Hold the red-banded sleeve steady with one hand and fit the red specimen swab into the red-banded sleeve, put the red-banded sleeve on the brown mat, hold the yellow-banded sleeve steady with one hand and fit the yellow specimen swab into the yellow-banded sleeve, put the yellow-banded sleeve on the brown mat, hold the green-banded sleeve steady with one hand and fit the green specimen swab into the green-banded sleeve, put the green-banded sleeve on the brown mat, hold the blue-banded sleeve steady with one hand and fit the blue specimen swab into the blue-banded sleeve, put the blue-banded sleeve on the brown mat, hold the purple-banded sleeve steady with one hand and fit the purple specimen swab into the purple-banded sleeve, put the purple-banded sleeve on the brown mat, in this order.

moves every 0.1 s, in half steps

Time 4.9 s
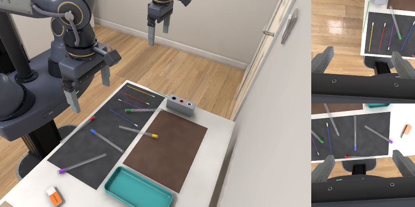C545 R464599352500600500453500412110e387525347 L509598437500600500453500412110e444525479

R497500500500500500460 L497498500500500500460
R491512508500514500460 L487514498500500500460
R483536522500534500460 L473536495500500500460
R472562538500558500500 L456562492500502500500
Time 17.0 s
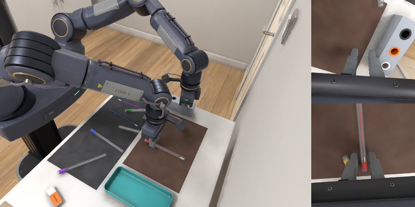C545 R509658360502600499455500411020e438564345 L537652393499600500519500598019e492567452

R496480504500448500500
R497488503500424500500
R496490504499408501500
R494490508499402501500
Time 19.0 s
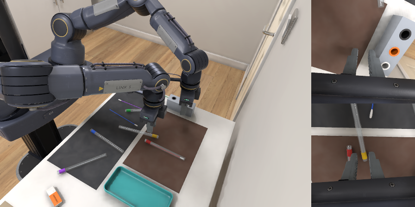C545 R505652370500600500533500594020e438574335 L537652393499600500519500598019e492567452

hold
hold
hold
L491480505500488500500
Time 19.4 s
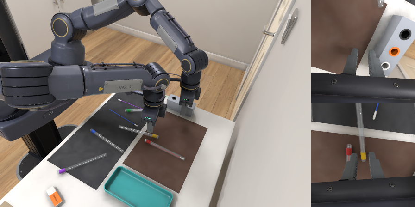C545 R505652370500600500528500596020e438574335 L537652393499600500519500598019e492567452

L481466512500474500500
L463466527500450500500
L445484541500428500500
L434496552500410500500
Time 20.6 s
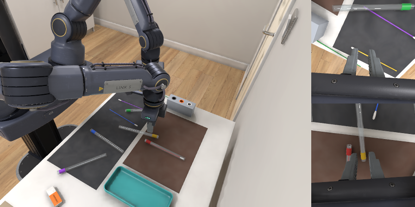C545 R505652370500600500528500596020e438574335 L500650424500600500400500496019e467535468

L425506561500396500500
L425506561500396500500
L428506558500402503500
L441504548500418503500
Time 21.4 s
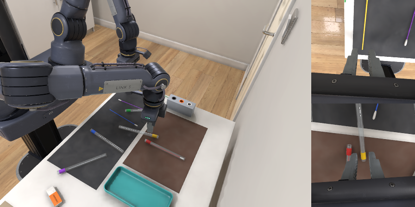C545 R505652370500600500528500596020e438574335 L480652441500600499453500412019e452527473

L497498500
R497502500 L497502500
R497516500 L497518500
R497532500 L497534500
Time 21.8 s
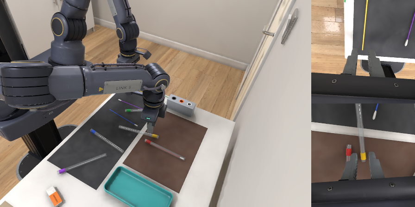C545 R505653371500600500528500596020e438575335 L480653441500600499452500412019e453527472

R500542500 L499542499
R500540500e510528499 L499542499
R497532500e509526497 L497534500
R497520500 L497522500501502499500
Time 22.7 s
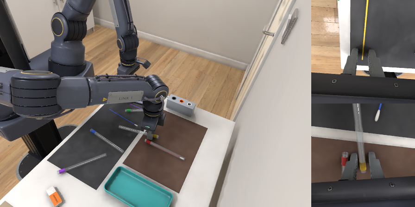C545 R506663371500600500528500596020e440580335 L480663441500600500451500413019e462532464

hold
hold
hold
L499500499
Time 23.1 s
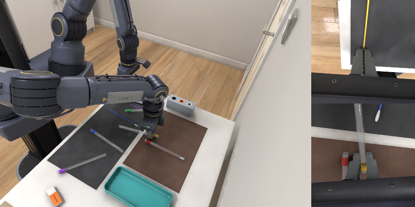C545 R505663371500600500528500596010e440580335 L480663441500600500451500413001e462532464

hold
hold
hold
R497478500 L497492500
R497458500500504500500 L497482500
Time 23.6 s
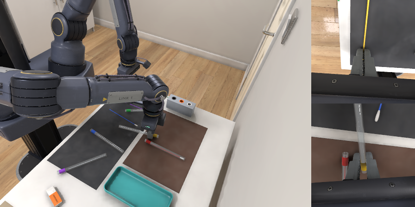C545 R505662371500600500528500596010e440580335 L480663441500600500451500413001e462532464

R496454504506522500500 L497472500
R494468508511544503500 L497464500499498501500
R494476511517564506500 L496456496497498506500
R494476514520580509500 L495448489494496511500
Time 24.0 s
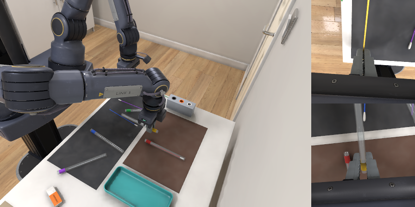C545 R505655372499600507554494584010e438576334 L479656441499600499452499412001e456529470

R491476514520586512500 L491442481491494520500
R490476515521586516500e489494486 L488436476490494524500
R491476517519586520500e489498486 L485436470488494525500
R491476517519588523500 L484436466487492527500
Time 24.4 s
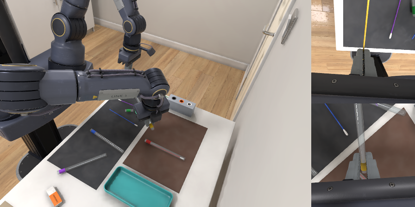C545 R504650375498597523593494536010e435574331 L477643436484598492457486411001e450527477

R490478518519584526500 L484438466487492527500
R488478520519584529500 L484436466487492527500
R488478520520584533500 L484434466487494527500
R488478520519582537500 L484436466490494527500
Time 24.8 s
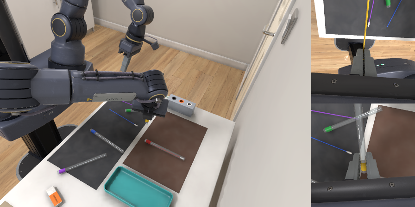C545 R502646379497593538596513476010e433571329 L474630429466592482466470411001e448526479

R488478520519580540500 L485438467490494527500
R490476521519580543500 L485436464491492528500
R488476520519576546500 L484436466491492528500
R488478520517574550500e494500494 L484434466491494528500
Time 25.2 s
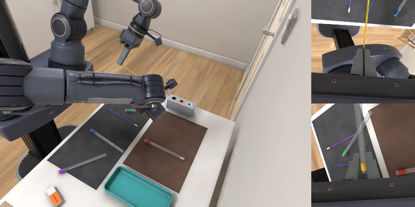C545 R500641383496585552561544434010e431569328 L472617422450583474478459412001e449526479

R488478520517574553500 L484436466490494527500
R490478521516570554500 L484440466490494527500
R488476520516568557500 L482448464491496525500
R488476520516568560500 L480458464492496524500
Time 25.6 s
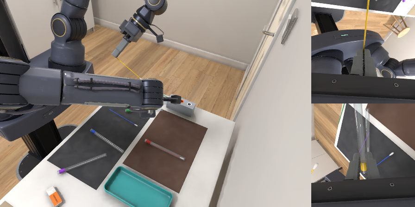C545 R498637388494576565501565424010e430568328 L469605415437570467490450414001e451527478

R488476520516566563500 L478482466494496520500
R488476520517562564500 L478502471495496515500
R490480515514550555500 L482516478497498508500
R493484513512540547500 L486516486
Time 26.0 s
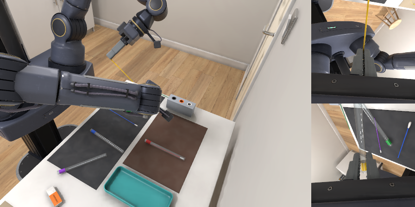C545 R496632391494565575443560443010e429566328 L465604409430562463497446416001e454529475

R494490508506522527500 L489512494
hold
R497498500 L497500500
R499498499500500500500
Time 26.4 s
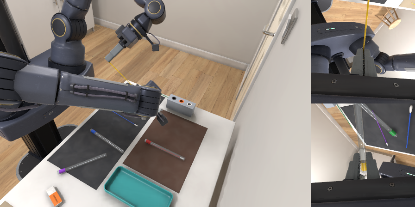C545 R496631392493562578431554451010e429565328 L464605408430561463498446416001e455529475

hold
hold
L501498499501500501500
L506498494503498503500
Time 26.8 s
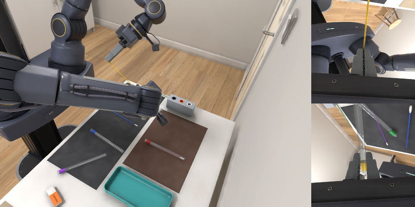C545 R496631392493562578431554451010e429566328 L464605408430561463498446416001e455529475

L507500493
L507504493
L510510493
L514514492
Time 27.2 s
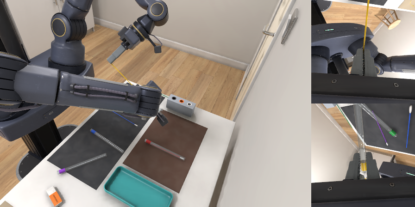C545 R496631392493562578431554451010e429566328 L466606406430561463499447415001e458530473

L521518488
L527522485
L536530482
L541534480
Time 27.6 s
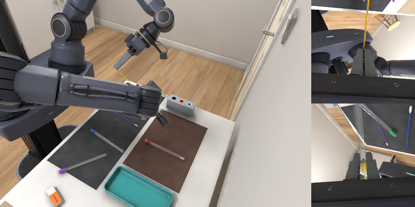C545 R496631392493562578431554451010e429566328 L472611403430561463499447415001e464533469

L544538477
L544538477
L542536477
L539532480
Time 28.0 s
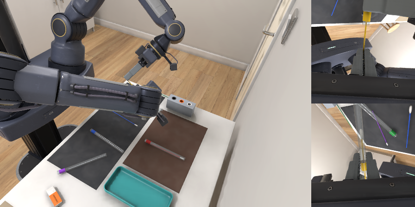C545 R496631392493562578431554451010e429565328 L482619398430561463499447415001e473540463

L530524482
L520518489501500499515
L509510495
hold
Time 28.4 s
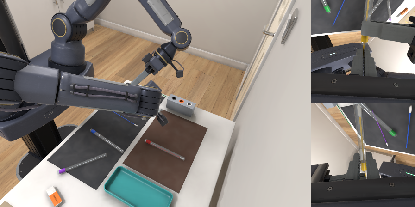C545 R496631392493562578431554451010e429565328 L487623396430561464499448415008e477545460

hold
hold
hold
R509516483483496494500 L509488521500502492492
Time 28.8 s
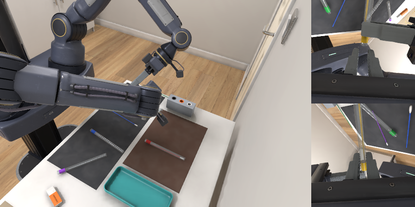C545 R496631392493562578431554451010e429565328 L487623396430561464499448415016e477545460

R519534465465494489500 L522486546503504480500
R525542457454492486500 L531516573508510462500
R525544454451492486500 L535556591514516445500
R528544451451490486500 L537580603518520435500
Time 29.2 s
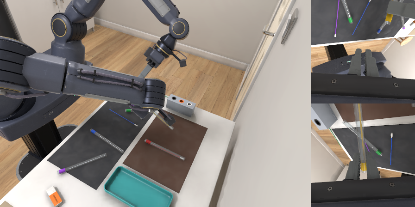C545 R501639384496582557438542434010e432562335 L493628409445579471480455413006e471539465

R528542451451490486500 L537584603520522437500
R528544448449490488500 L539586604523524437500
R527542450449490490500 L539578598524524441500
R524544452449488490500 L532566586524522447500
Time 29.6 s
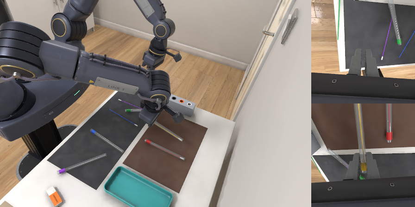C545 R507649374499597525446520418010e436560346 L501645430482598490452482414006e465534468

R521546461454488492500 L524550566519518459500
R513550471465492495500e525520537 L513528537513510476500
R507552482477496497500 L504510513
R500544492492498497500
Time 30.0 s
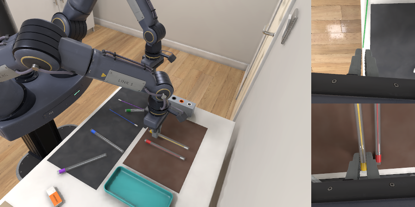C545 R511659367502600499452500412010e441563354 L505652439500600500443500418006e463533467

R499534499499498499514 L497498500500500500500
R497516500500500500510
R497506500
hold
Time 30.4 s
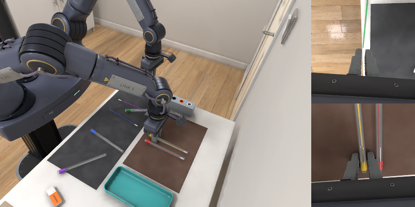C545 R511663367502600498452500412021e442566355 L505652439500600500443500418006e463533467

hold
hold
hold
hold
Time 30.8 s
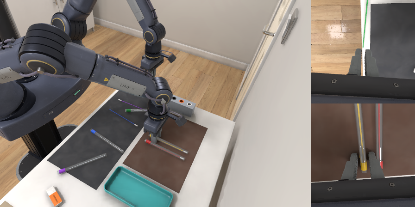C545 R511663367502600498452500412020e442566354 L505652439500600500443500418006e463533467

hold
R494476500500500500505 L499518499
R487452501500498500500 L499536499
R460442508500484500500 L497546500
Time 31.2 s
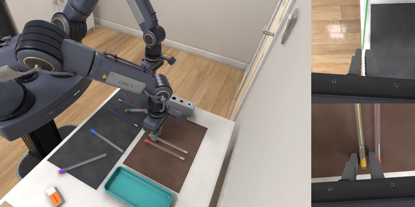C545 R510659367502600498453500412023e441563354 L505656439500600500443500418006e466534465

R426448515501468501500 L497544500
R402462522501458501500 L496534498
R392476523500456503500 L499524499
R391484522500456503500 L499512499
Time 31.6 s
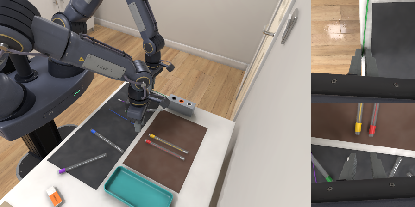C545 R492651371502600499478500402025e429548351 L505664439500600500443500418006e471538462

R399486522501460504500
R409488518500464503500
R430490514500472503500
R460494508501484501500
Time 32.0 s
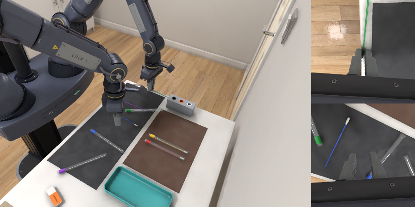C545 R474649375501600499503499400025e419540348 L505664439500600500443500418006e471538462

hold
R496500501
hold
R497498500 L497500500500500500494
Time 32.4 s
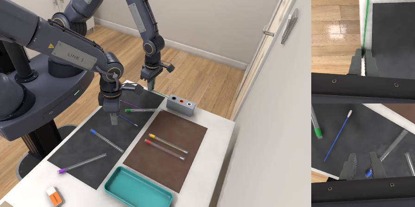C545 R472649376500600500506500400025e418540348 L505664439500600500443500418006e471538462

hold
hold
hold
hold
hold
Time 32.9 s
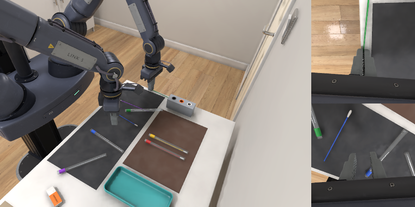C545 R472648376500600500506500400025e418539348 L505664439500600500443500418001e471538462

R512502527 L499486499
R527508557e538522528 L499468499
R543512586 L499442501500496500500
R550512599 L497424500500490500500
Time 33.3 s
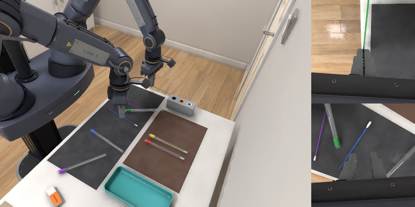C545 R479650388500600500506500400025e425543353 L505656439500600500445500416001e467535464

R545510593 L497422500500484500500
R537510576 L497432500500484500500
R522506543 L499460499500490500500
L499484499
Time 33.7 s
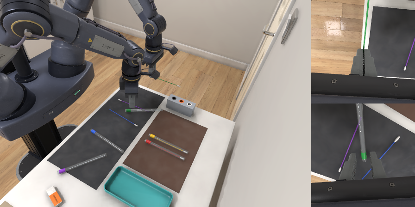C545 R486652402500600500506500400025e433549364 L505645439500600500453500412001e459530469

hold
R497498497500500500500
R497498500
hold
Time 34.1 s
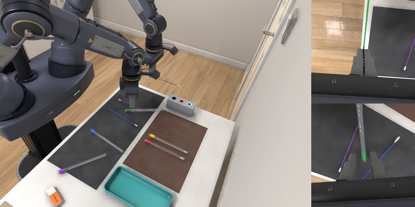C545 R486652402500600500506500400025e433549364 L505644439500600500453500412001e459530469

R497502500
R499516499
R497530497
R499538499
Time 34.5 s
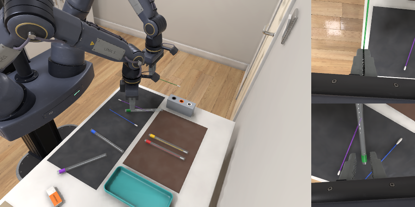C545 R486657401500600500505500400025e434550365 L505645439500600500453500412001e459530469

R497540500
R497530500
R496522498
hold
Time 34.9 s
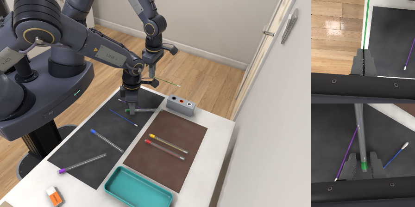C545 R486663401500600500506500400025e437554366 L505645439500600500453500412001e459530469

R497502500
hold
R497500500500500500474
hold
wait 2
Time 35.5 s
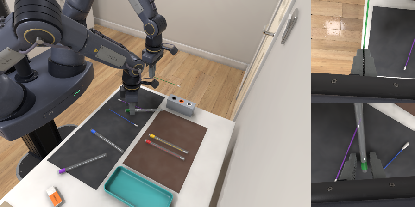C545 R486663401500600500505500400017e437554366 L505645439500600500453500412001e459530469

hold
hold
hold
hold
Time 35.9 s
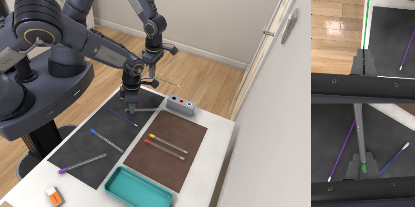C545 R486663401500600500505500400010e437554366 L505645439500600500453500412001e459530469

hold
hold
hold
hold
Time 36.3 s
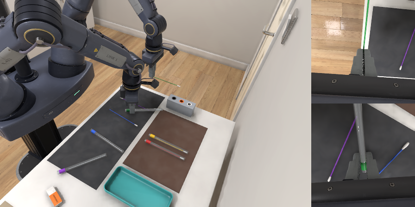C545 R486663401500600500505500400010e437554366 L505645439500600500453500412001e459530469

R499480499 L478476485494496511500
R499464499503502500500 L457452469488492522500
R501452499513510502500 L436426456482490534500
R504450496525520503500 L423412446479488545500
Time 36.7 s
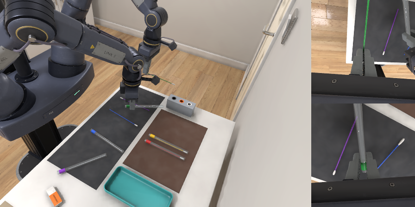C545 R486656401499600506501506400010e435551363 L496634433482598491459484410001e455528472

R510446490539534509500 L415402440476488550500
R514444486551544515500 L414400439478488552500
R520442481557548522500 L415398440480488552500
R522442476560548528500 L416398442480488552500
